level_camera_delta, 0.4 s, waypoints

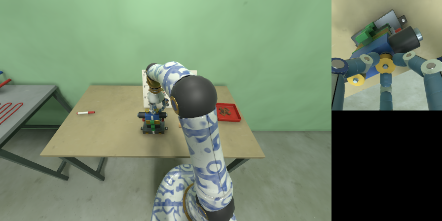R -54 528 480, -1 100 0, 48 1 -88, 22, tips 0 -20 146, 15 9 146, -17 9 146. Base. Head 0 48. Camera 732, 0 74 67, 100 0 0

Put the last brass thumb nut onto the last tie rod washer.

R500501501500524500486t500514493i483489490m518488490 B500500500
